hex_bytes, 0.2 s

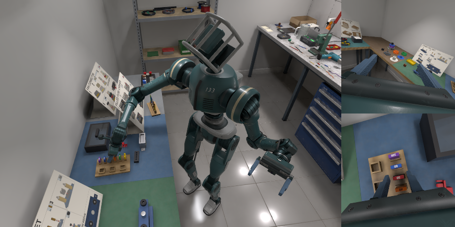R -403 977 756, -45 89 -8, -15 1 99, 46. L 333 718 420, -68 7 -73, -73 -5 68, 110. Base. Camera 1029, -3 65 76, 100 4 0

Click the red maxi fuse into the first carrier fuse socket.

7F07FC815800800800956800800800800800800000800800800
